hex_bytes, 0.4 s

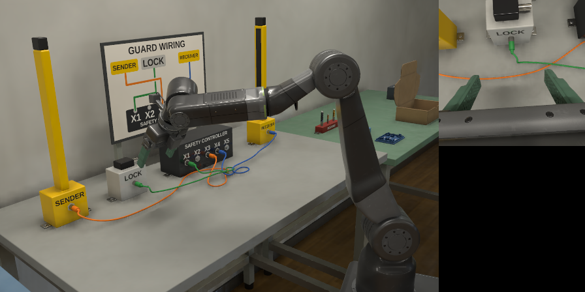R -190 418 1192, -40 84 36, 67 0 75, 94. Base. Camera 569, -1 31 95, 100 3 0

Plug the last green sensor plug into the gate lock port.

7607FE645800800800007800800800
